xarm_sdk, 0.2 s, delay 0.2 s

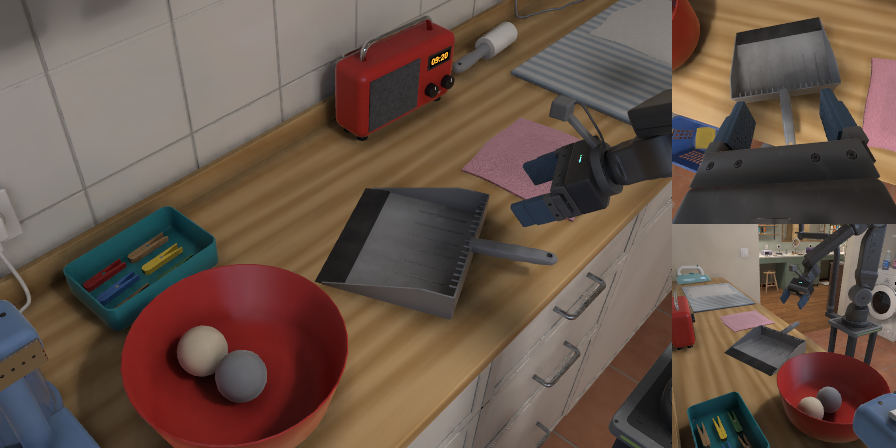R 335 -60 165, 74 28 -62, 39 -92 5, 80. Camera 1 660 792, 52 -52 -68, -71 -70 -1
arm.set_servo_cartesian([334.9, -60.3, 165.3, 174.9, -51.8, 27.1])
arm.set_gripper_position(721)

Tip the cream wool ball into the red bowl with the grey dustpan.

finish()
